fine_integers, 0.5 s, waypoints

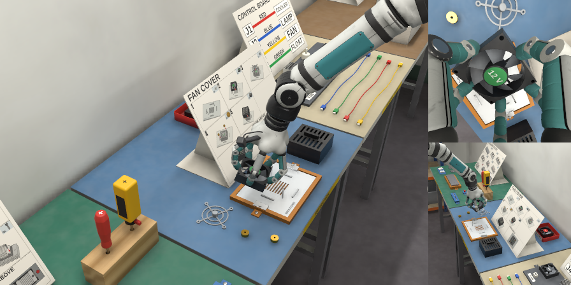R 505 430 136, 19 21 -96, 60 -80 -5, 79, tips 0 -52 146, 42 -15 146, 25 37 146, -25 37 146, -44 -15 146. Base. Camera -206 1064 922, 66 -46 -59, -58 -81 -1
50517,43026,13650,-28300,-9415,-3774,7869,0,-5204,14612,4246,-1482,14560,2528,3699,14584,-2530,3745,14562,-4438,-1547,14601,0,0,0

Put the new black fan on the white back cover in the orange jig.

52318,33316,9147,-30246,-6652,-769,6398,0,-2822,13975,1631,-543,13537,2607,1012,13784,-2625,954,13763,-1438,-647,13501,13,20,1
